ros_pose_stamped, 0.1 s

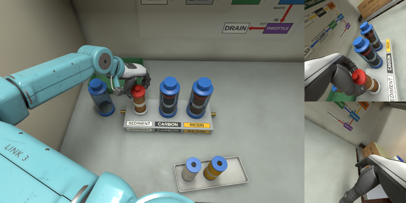R 460 -106 258, 0 0 -100, 100 0 0, 96, tips 15 -12 123, 21 106 124, 4 106 125. L 380 524 171, 0 0 -100, -97 26 0, 49, tips 15 -14 125, 21 -78 126, 4 -77 126. Base. Camera 71 256 671, 48 32 -82, 53 -85 -2
right_pose: {position: {x: 0.4603, y: -0.1055, z: 0.2580}, orientation: {x: -0.707, y: -0.707, z: 0.000, w: 0.000}}
right_gripper: {position: 0.0960}
right_thumb: {thumb_x: 0.0150, thumb_y: -0.0120, thumb_z: 0.1231}
right_index: {index_x: 0.0212, index_y: 0.1056, index_z: 0.1243}
right_middle: {middle_x: 0.0040, middle_y: 0.1063, middle_z: 0.1253}
left_pose: {position: {x: 0.3799, y: 0.5242, z: 0.1706}, orientation: {x: 0.609, y: -0.793, z: 0.000, w: 0.002}}
left_gripper: {position: 0.0488}
left_thumb: {thumb_x: 0.0153, thumb_y: -0.0136, thumb_z: 0.1245}
left_index: {index_x: 0.0212, index_y: -0.0781, index_z: 0.1256}
left_middle: {middle_x: 0.0039, middle_y: -0.0768, middle_z: 0.1256}
base: {forward: 0.0000, left: 0.0000, turn_left: 0.000}

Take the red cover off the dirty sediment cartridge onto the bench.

right_pose: {position: {x: 0.4603, y: -0.1054, z: 0.2580}, orientation: {x: -0.707, y: -0.707, z: 0.000, w: 0.000}}
left_pose: {position: {x: 0.3798, y: 0.5243, z: 0.1704}, orientation: {x: 0.609, y: -0.793, z: 0.000, w: 0.002}}
left_gripper: {position: 0.0311}
left_thumb: {thumb_x: 0.0173, thumb_y: -0.0426, thumb_z: 0.1175}
left_index: {index_x: 0.0202, index_y: -0.0631, index_z: 0.1226}
left_middle: {middle_x: 0.0039, middle_y: -0.0748, middle_z: 0.1236}
base: {forward: 0.0001, left: -0.0001, turn_left: 0.000}
